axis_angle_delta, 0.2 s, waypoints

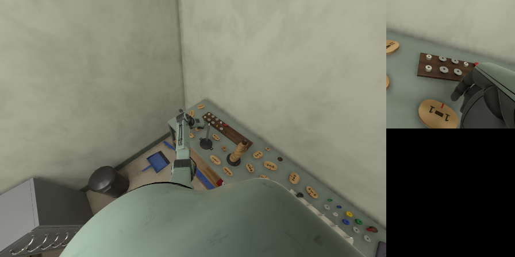R 564 -481 43, 22 -9 -97, -37 -93 0, 44, tips 17 13 146, 20 100 147, 8 53 89, -13 48 80. Base. Head -40 54. Camera 87 -47 886, 46 -38 -81, -64 -77 0

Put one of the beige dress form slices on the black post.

position: 0.0 0.0 -0.6; rotation: -0.46 -0.86 -0.24 0.1; gripper: 4.5; thumb: 0.0 0.0 0.0; index: 0.0 0.0 0.0; middle: 0.0 0.0 0.0; ring: 0.0 0.0 0.0
base: 0.0 0.0 0.0
